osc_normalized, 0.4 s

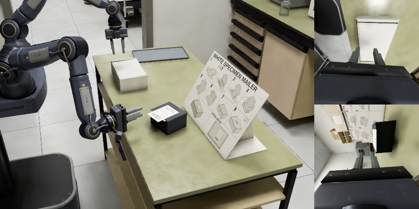R 547 -465 931, 94 34 0, 0 0 -100, 21. L 564 58 978, 3 -19 -98, 100 -4 4, 41. Base. Camera 286 -1670 1740, 23 81 -53, 96 -27 0

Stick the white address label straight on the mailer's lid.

[0.123, -0.095, -0.208, 0.000, -0.011, 0.047, 0.62, 0.000, 0.000, 0.000, 0.000, 0.000, 0.000, 0.26, 0.000, 0.000, 0.000]
